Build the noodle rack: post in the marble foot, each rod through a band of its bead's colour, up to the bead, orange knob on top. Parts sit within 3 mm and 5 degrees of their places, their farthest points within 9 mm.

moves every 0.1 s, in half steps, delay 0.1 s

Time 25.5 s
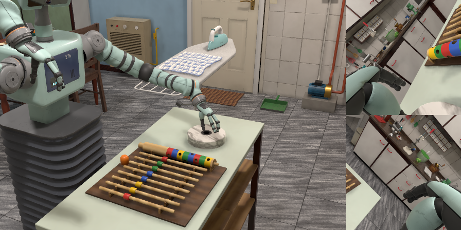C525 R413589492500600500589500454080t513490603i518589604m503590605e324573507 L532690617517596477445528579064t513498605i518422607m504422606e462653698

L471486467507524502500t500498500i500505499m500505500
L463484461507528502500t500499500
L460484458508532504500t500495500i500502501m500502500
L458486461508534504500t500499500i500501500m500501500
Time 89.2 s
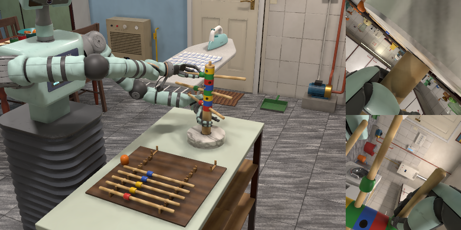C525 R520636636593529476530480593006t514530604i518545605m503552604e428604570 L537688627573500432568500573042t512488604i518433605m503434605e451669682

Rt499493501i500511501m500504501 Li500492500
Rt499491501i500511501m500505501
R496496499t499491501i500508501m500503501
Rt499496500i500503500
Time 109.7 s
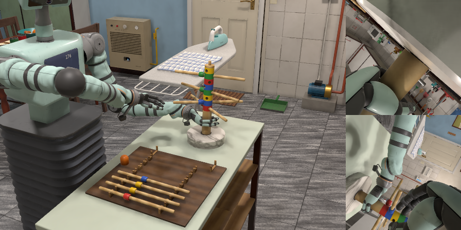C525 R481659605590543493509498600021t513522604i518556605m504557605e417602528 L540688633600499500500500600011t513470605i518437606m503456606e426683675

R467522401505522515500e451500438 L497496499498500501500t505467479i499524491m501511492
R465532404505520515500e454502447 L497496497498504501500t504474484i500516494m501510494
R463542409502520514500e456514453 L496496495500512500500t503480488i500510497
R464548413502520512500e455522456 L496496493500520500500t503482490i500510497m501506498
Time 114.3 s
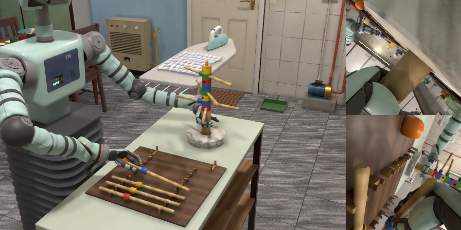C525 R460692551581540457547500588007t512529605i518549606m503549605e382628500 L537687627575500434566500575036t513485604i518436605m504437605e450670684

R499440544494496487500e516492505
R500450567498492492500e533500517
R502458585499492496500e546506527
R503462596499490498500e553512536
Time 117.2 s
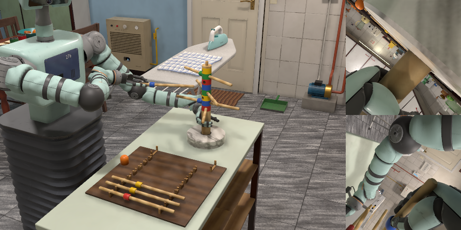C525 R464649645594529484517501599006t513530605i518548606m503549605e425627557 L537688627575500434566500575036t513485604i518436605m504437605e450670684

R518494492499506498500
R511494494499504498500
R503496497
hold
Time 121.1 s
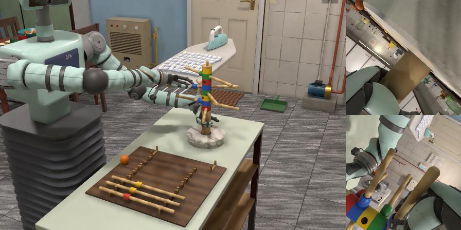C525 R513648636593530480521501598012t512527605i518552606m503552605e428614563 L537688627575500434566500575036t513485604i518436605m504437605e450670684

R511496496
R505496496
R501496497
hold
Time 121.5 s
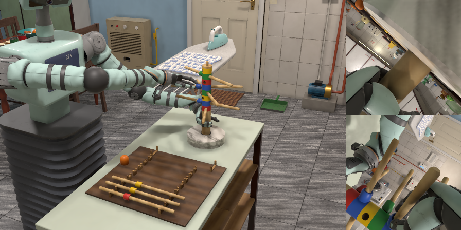C525 R517648635593530480521501598012t512527604i518552606m503552605e428614565 L537688627575500434566500575036t513485604i518436605m504437605e450670684

hold
hold
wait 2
R497498497
hold
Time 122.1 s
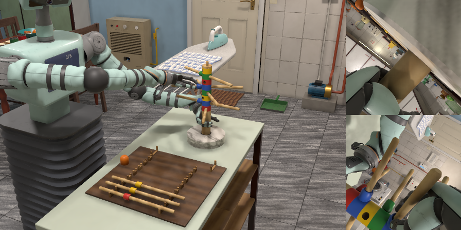C525 R517648635593530480521501598012t512527604i518552606m503552605e428614565 L537688627575500434566500575036t513485604i518436605m504437605e450670684

hold
hold
R496496499t500495500i500505500m500504500
R491494499m500505500
R482490502
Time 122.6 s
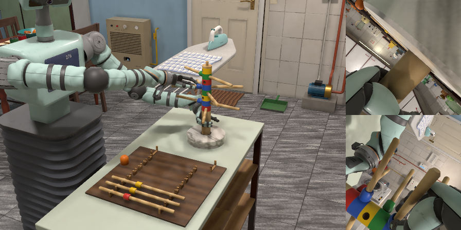C525 R517648635593530480521501598016t512525605i518554606m503554605e428614565 L537688627575500434566500575036t513485604i518436605m504437605e450670684

R470484503
R448478508m501500500
R428476510
R412476515e497490471
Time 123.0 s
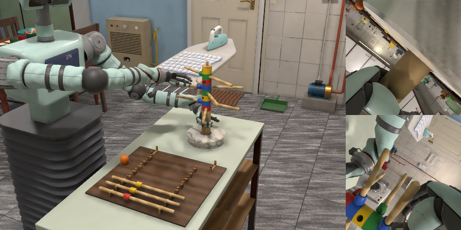C525 R509645636593530480521501598022t512522604i518557606m503557605e428612561 L537688627575500434566500575036t513485604i518436605m504437605e450670684

R402480514e497494476
R403488504501500502500e495504472
R412496486501502504500e494512466
R434510456502504508500e488518449
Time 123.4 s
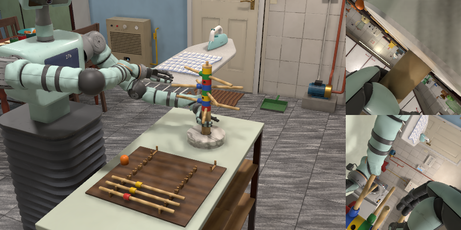C525 R489642638593531480521501598022t512522604i518557606m504556605e427612554 L537688627575500434566500575036t513485604i518436605m504437605e450670684

R454522427505508509500e481518433
R465530408506508511500
R469534401504508511500
R471538400504510511500
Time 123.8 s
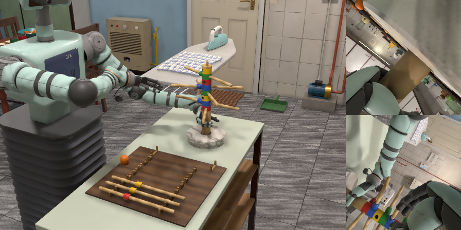C525 R479648621589538477525499597022t512522604i518557606m504556605e423615540 L537688627575500434566500575036t513485604i518436605m504437605e450670684

R471540402504510511500e454512422
R472542404504508511500e449508424
R472544404504508511500e444510428
R471548402504508511500e438510431
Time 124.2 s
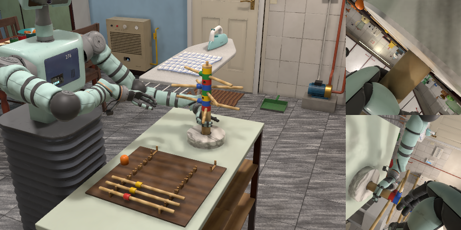C525 R473658600584546473531499595022t512522604i518557606m504556605e412619523 L537688627575500434566500575036t513485604i518436605m504437605e450670684

R472546404504510511500e435508434
R470548407504510511500e436504443
R471550408504508511500e433504448
R471552408504508511500e431504453
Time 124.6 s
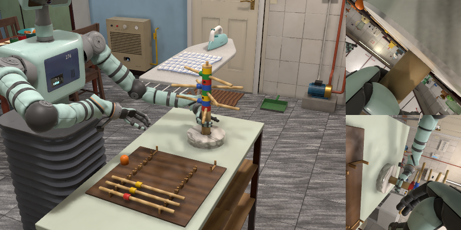C525 R467669579578554469537499593022t512522604i518557606m504556605e398621508 L537687627575500434566500575036t513485604i518436605m504437605e450670684

R469552409504508511500
R470552411504508511500
R470554413504508511500
R472552417503508510500
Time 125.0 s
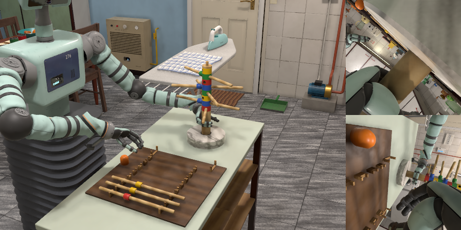C525 R460681559571562467543500590022t512522604i518557606m504556605e383622499 L537687627575500434566500575036t513485604i518436605m504437605e450670684

R476550424503506510500
R480538443502504508500
R486522462501504504500
R492510482
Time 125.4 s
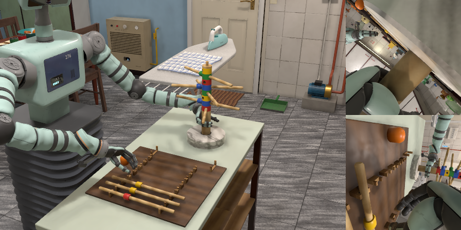C525 R455692544566567465546500589022t512522604i518557606m504556605e371623495 L537687627575500434566500575036t513485604i518436605m504437605e450670684

hold
hold
hold
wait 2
R501496504
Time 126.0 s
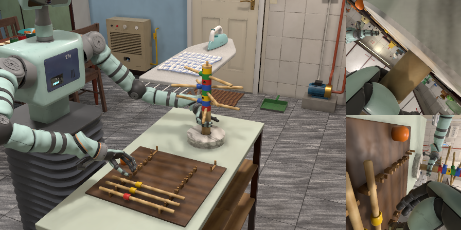C525 R455693543566567465547500588022t512522604i518557606m504556605e370624495 L537687627575500434566500575036t513485604i518436605m504437605e450670684

hold
hold
hold
R498506501
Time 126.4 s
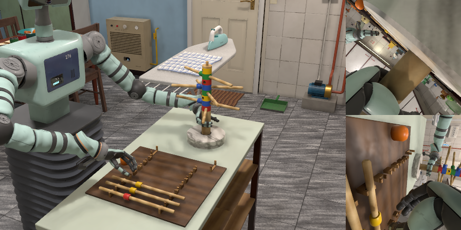C525 R455693543566567465547501588022t512522604i518557606m504556605e370624495 L537687627575500434566500575036t513485604i518436605m504437605e450670684

R497516499
R499528498
R501536497e505528509
R501536497e505528509
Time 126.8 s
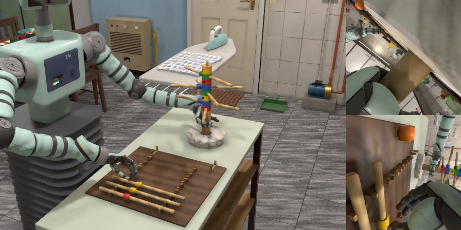C525 R455698543566567465547500588022t512522604i518557606m504556605e370627496 L537687627575500434566500575036t513485604i518436605m504437605e450670684

R500532500502500499500t500503500i500496500m500498500e501528508
R500522500t500505500i500493500m500496500e500520506
R498510501m500496500e501512504
Rt500505500i500493499m500496500e501504502
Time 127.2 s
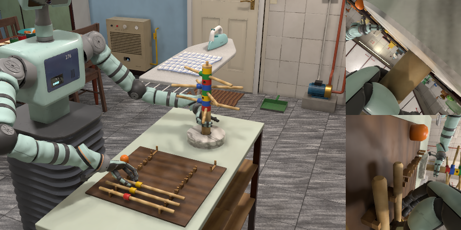C525 R456704542566567465547500588015t512525604i518552606m504554605e370633497 L537687627575500434566500575036t513485604i518436605m504437605e450670684

R498498501t500504500i500493499m500495500
Rt500504500i500498499
Rt500505500m500495500
Rt500502499i500497499m500500499
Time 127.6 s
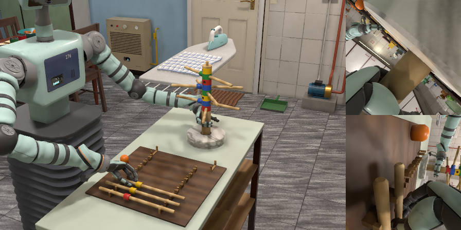C525 R456705543566567465547500588008t512529605i518549606m504550605e370634498 L537688627575500434566500575036t513485604i518436605m504437605e450670684

Rt501504499i500494499m500499499 L498496501500496500500
R497494499496500495500 L499496503500486500500
R497488499494500489500t501503499 L499496504500478500500
R496478501490500482500t500503499 L500496506500470500500
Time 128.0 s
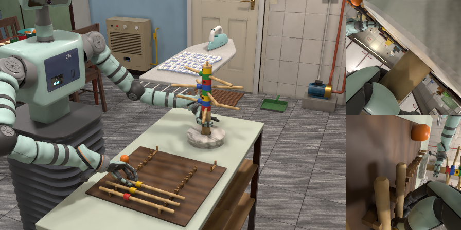C525 R456704542567565464547500588007t513530605i519548606m504550605e370634498 L538688627579501439561500579036t513485604i518437605m504437605e448671684

R494470502486500475500i499496499 L500498506499464498500
R496460501485500471500i499498499 L501498508499462498500
R497450503484500469500 L501496508500462500500
R497438505487500473500 L501496508500462500500
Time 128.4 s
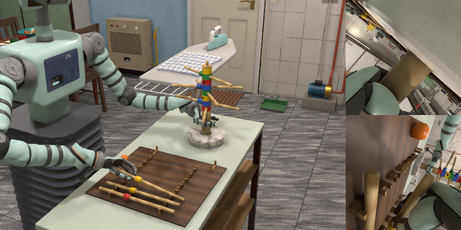C525 R456695542579545458547500588006t512530604i518547605m504550605e362639498 L539688630594501465535500594036t513485604i518437605m504437605e435679682

R499430511488498476500t501504498i500498499 L499496509499462498500
R504428526490492482500 L499498509500462500500
R508430546494488487500t500504499 L499498509500466500500
R512432565498484492500e541474497 L500496506499474498500e482506489
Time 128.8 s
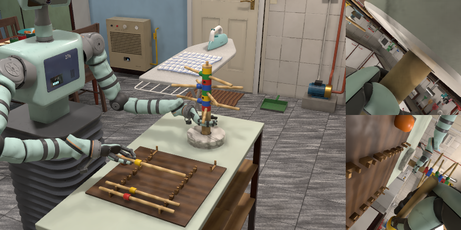C525 R457681546585532459543500590006t513530604i518547605m504550605e360638497 L539688632599501489511500599036t513485604i518437605m504437605e429682678

R515436579499478498500e557468501 L499496504500484500500
R515438588500476500500e563468505 L499498503500492500500
R511438589500476500500e566468509
R509438587500476500500e567466512
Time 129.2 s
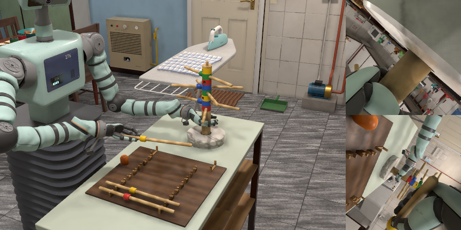C525 R460668564591530472529500596006t513530604i518547605m504550605e371631497 L539687633600500500500500600036t513485604i518437605m504437605e426683677

R509438587500476500500e569462518
R508436586499476498500e568458523
R506438586500476500500e567454527
R504436587500476500500e566450530
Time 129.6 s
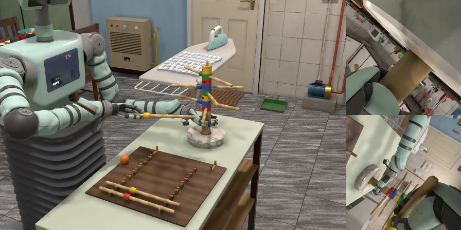C525 R463653586595530491509500600006t513530604i518547605m504550605e390620502 L539687633600500500500500600036t513485604i518437605m504437605e425683677

R502434585500476500500e561448535
R502436585500476500500e558446536
R501436584500476500500e555440541
R498438580502476499500e547442542
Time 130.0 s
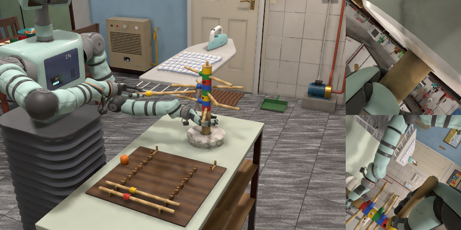C525 R464640605595530508491501600006t513530604i518547605m504550605e403608511 L539688633600500500500500600036t513485604i518437605m504437605e426683677

R498442574501478497500
R497454556499482498500
R496470535500488500500
R497484516
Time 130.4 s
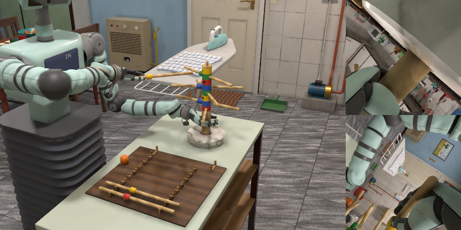C525 R464631618594529520479501598006t513530604i518547605m504550605e409599517 L539688633600500500500500600036t513485604i518437605m504437605e425683677

hold
hold
hold
hold
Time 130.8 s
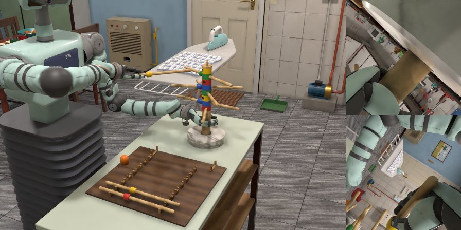C525 R464630619593529521478500597006t513530604i518547605m504550605e410598519 L539688633600500500500500600036t513485604i518437605m504437605e426683677

R496496499
hold
R497498499
R497498499
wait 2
Re499518496
Re497550490
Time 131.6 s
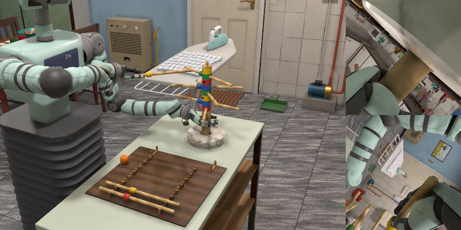C525 R463630619593529521478500598006t513530604i518547605m504550605e410598518 L539688633600500500500500600036t513485604i518437605m504437605e425683677

Re495578491
Re494588494
Re490596501
Re488604510
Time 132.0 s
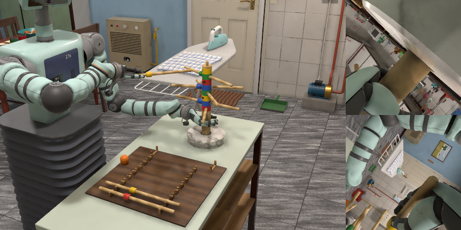C525 R463630619593530521478500598006t513530604i518547605m504550605e409612517 L539687633600500500500500600036t513485604i518437605m504437605e426683677

Re486610521
Re484602528
L498496501
Re495518506
